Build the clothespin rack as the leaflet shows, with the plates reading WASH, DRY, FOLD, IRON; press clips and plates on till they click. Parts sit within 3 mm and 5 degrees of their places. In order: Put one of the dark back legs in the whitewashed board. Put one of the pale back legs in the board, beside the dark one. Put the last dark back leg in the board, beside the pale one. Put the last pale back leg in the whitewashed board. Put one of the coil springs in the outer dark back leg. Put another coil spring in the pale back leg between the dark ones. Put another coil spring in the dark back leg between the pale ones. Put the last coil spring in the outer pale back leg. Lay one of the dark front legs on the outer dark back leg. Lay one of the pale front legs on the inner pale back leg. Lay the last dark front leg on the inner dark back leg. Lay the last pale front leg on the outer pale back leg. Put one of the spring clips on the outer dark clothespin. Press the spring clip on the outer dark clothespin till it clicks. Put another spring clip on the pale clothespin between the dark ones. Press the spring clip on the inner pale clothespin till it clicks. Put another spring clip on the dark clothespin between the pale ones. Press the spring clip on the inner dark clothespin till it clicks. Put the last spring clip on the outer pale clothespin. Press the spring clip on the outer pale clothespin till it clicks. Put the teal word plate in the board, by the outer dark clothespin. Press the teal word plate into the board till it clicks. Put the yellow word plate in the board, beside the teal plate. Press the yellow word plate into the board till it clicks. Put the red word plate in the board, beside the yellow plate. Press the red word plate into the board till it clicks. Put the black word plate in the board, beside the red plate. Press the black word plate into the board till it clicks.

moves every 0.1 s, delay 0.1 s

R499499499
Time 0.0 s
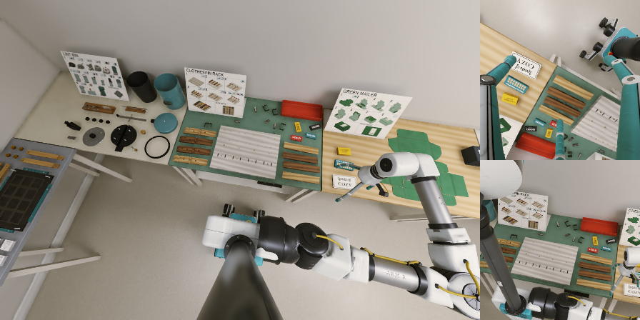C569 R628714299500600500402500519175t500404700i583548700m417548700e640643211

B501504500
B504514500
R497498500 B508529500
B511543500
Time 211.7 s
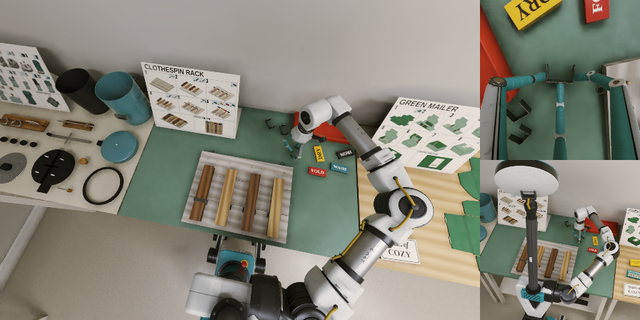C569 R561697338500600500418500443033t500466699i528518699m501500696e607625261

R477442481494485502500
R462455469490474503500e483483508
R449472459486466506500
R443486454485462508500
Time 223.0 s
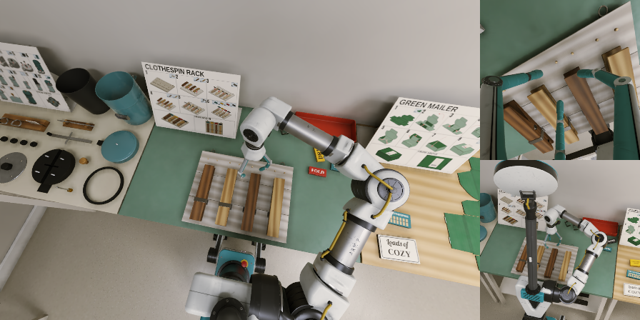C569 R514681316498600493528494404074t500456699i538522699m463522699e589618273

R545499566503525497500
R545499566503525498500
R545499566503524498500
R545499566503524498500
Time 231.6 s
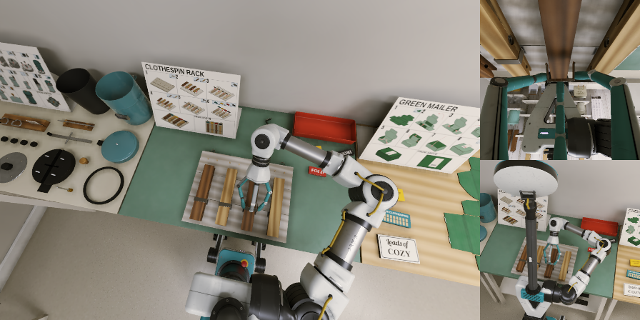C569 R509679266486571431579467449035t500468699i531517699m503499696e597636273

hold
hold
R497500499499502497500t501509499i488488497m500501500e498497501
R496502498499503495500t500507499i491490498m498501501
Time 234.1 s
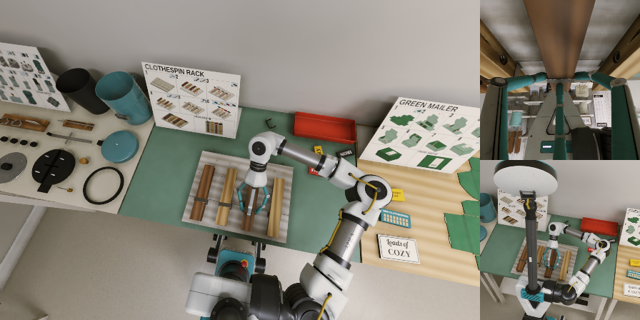C569 R508689265486571431576463447035t500466700i531519699m498501698e597640274

Rt500498500i502501500m497502500
Rt500497500i503501500m497502500
Rt500492500i507504500m488507501
Rt500490500i509505500m480511501
Rt500494500i506503500m478513501
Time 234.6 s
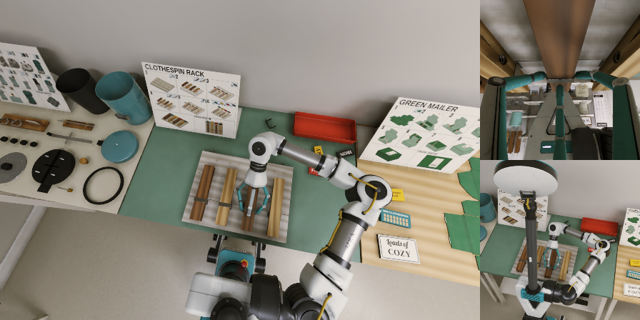C569 R508689265486571431576463447046t500461700i535521699m493504698e597640274

Rt500500499i502500500m480512501
Rt500503500i498498500
Rt500504500i497498500
Ri496498500m498501500
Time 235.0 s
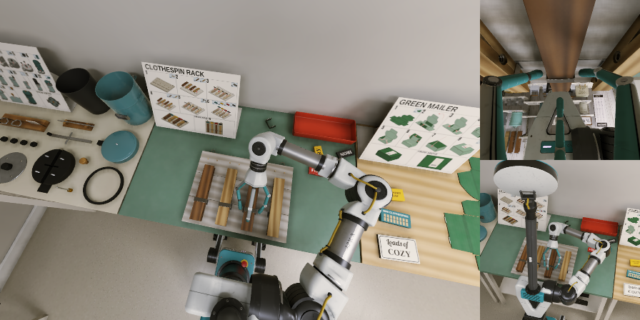C569 R508689265486571431576463447072t500457699i540523699m467519699e597640274

Ri496498500
hold
hold
R498490498504500499500
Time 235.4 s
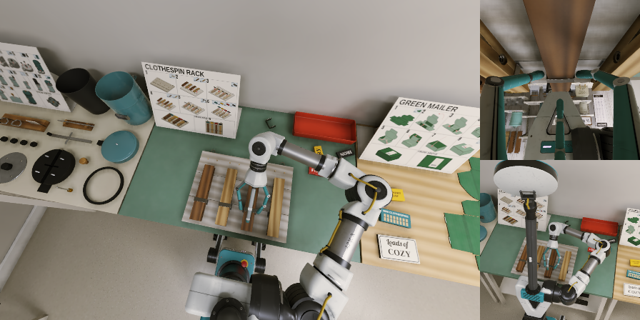C569 R508689265486571431576463447068t500459699i535521699m465520699e597640274

R498482498509500498500
R498476496517500497500e504468491
R498478495521500496500e505463488
R499485496518500497500
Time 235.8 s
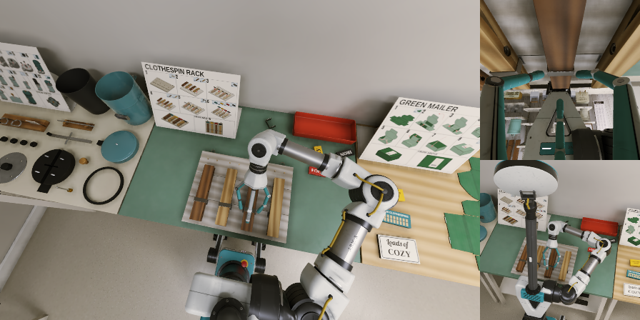C569 R508685265488578439575467443068t500459699i535521699m465520699e597636273

R499492498
hold
hold
hold
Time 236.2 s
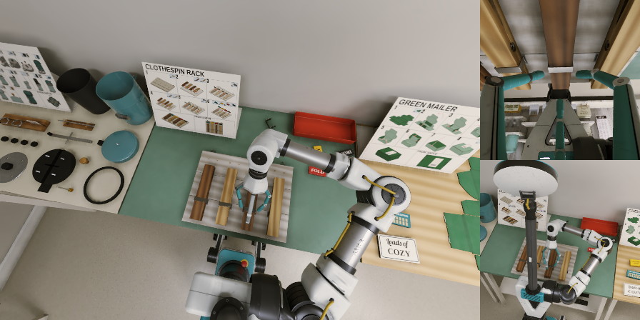C569 R508683265489585449575473439068t500459699i535521699m465520699e598628271

hold
hold
R499499498505499499500t500503500i498499500m502499500
R499500497511499498500t500508500i493496500m507496500
R499500496516499497500t500512500i490494500m510494500
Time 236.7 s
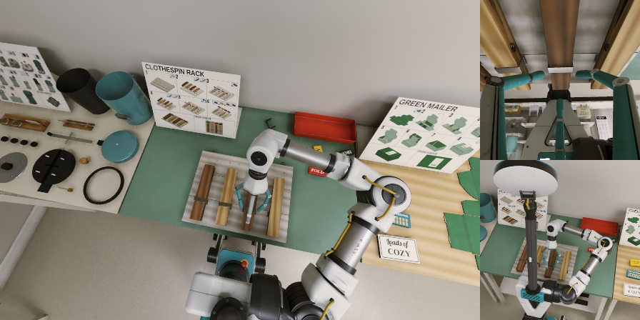C569 R508683265490587451575474439066t500461699i534520699m466520700e598628271

R499501495519499497500t500512500i490494500m510494500
R499501495519499496500t500501500i499499500m501499500
R499502495520499496500t500511497i486492496m515491496
R499502496519500496500t500503500i498499500m502499500
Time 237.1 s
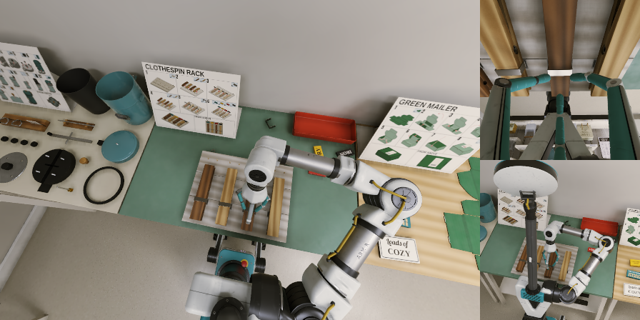C569 R508684265494595469575484436045t500471699i525515699m475514699e599622268

R499503496517500497500t500503501i497498501m502499501e500481491
R499504497513500498500t500509498i488493497m512493497
R499505497509499499500t500525491i469482487m531482486
R499507498t500498501i503502501m497502501
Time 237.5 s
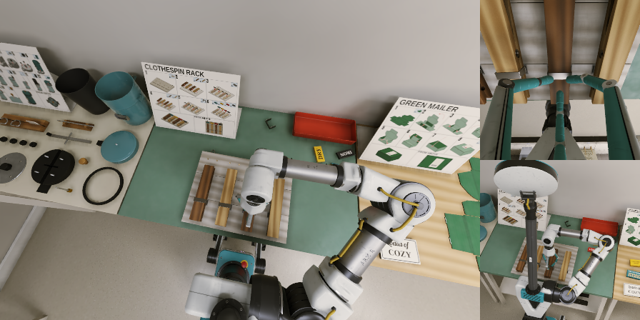C569 R508685265498599488575494434002t500489695i506503694m495502694e598614264

R499509498t500487504
R499510499
R499509500
R499511500t500494502i506503502
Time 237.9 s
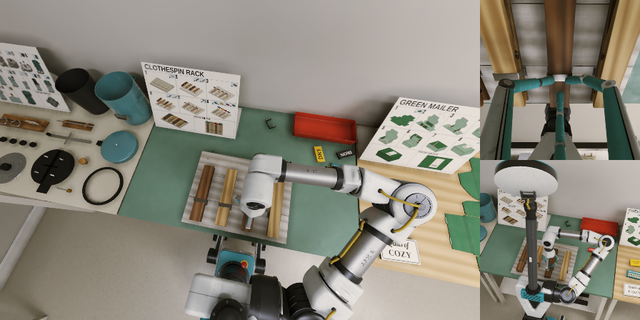C569 R508687265497599490575496434026t500481698i515509697m481511699e598614265

R499512500t500493502i507504503
R499511499499500499500t500492503i508504504
Rt500490504i509504504
R500511499t500489504i510504505
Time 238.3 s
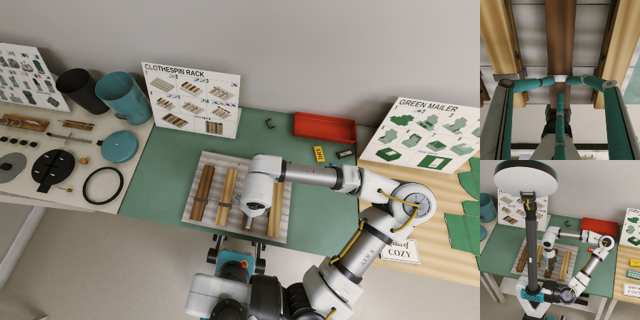C569 R508688266497600491575496434026t500482697i515510697m480511700e598614266

Rt500488504i512505505
Rt500487505
Rt500486505i514506505
Rt500485505i515506506
Rt500484505i516507506
R500504501t500478504i521510505m496503500
R500490504498501499500t500470503i528514504m491505500
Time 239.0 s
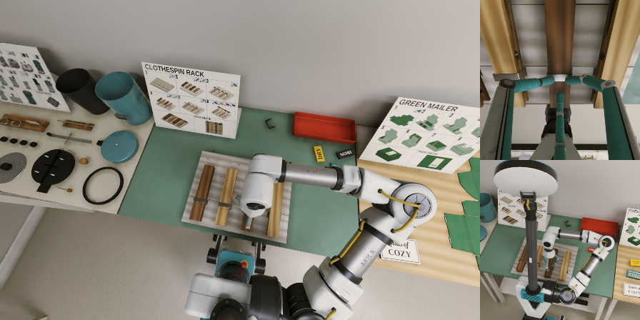C569 R508687266497600491575496434027t500481698i515509698m480511700e598614266

R503481519499505499500t500462502i536519503m487507500
R507478540500511498500t500469500i535519500m486508500e503494494
R512480560502516498500t500499499i504503498e503495495
R516488573503519497500t500512499i489495498m495503500e500498499
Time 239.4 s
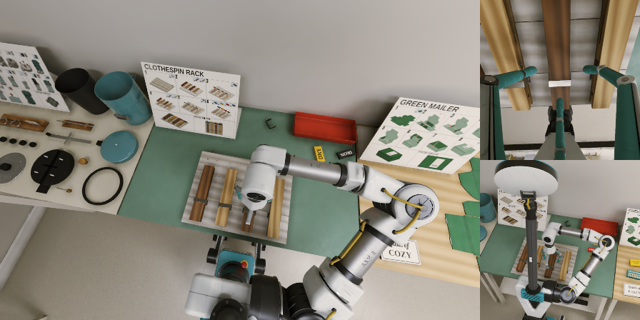C569 R510683273498600491570495429094t500441701i554529701m465520700e598614264

R518496580504521497500t500514499i485493499e499503502
R518499583504521498500e494504507
R518499582505521498500i497499500e490504510
R517499582505521498500t500501500e485503513
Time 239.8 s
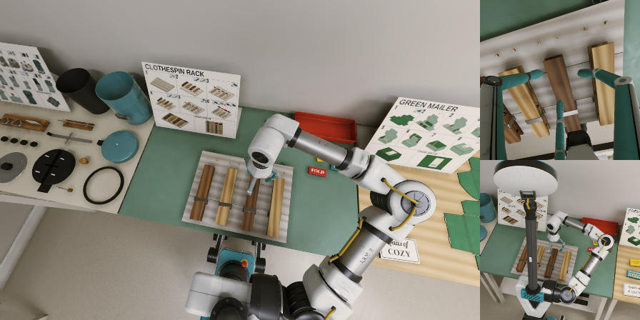C569 R517681303499600495550496413075t500456700i539522700m463522700e597614266

R518500583505522498500
R517499583505522498500
R517499583505522499500
R517499584505522499500
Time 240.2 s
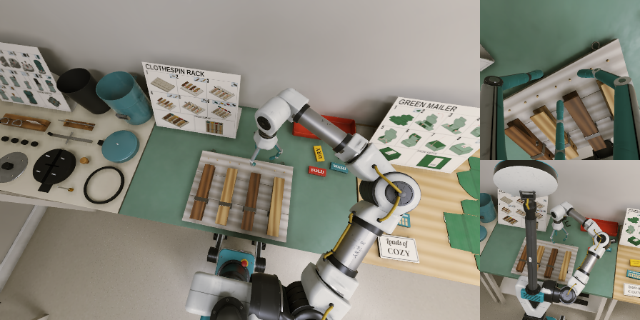C569 R522682327500600498530498405075t500457700i538522700m463522700e592615270

R517500583505522499500
R517499583505521499500
R516501581506521499500
R516504578506520500500
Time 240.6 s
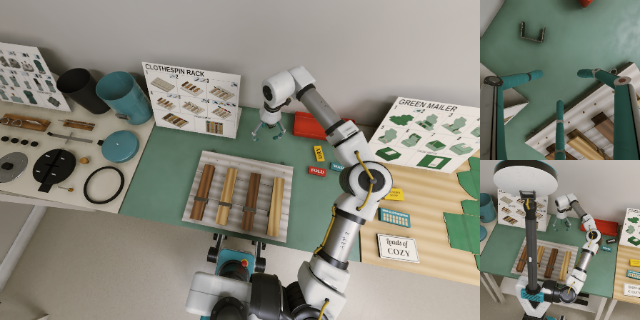C569 R529682354500600501506501400075t500457700i538522700m463522700e581618278

R513513564505517500500
R508523543504512499500
R503525523
R500518509
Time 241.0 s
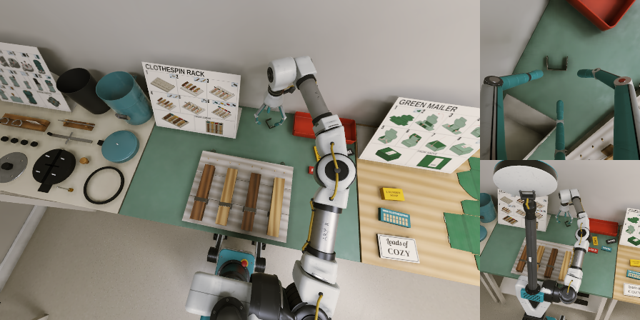C569 R534687374501600505488505401075t500457700i538522700m463522700e565624286

hold
hold
R499499499501500500500
R499499499
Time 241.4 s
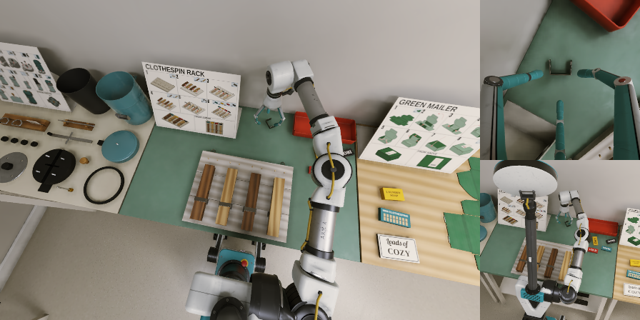C569 R534690375502600506487507401075t500457700i538522700m463522700e564627287

R499501499
R498512499
R497524499501501501500
R497531499
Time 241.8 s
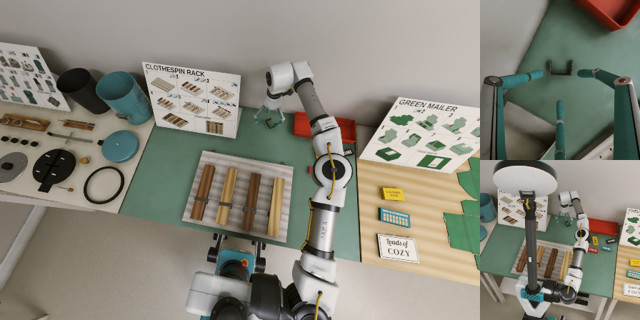C569 R534692376502600507487507401075t500457700i538522700m463522700e565627287

R498529499
R499519499
hold
hold
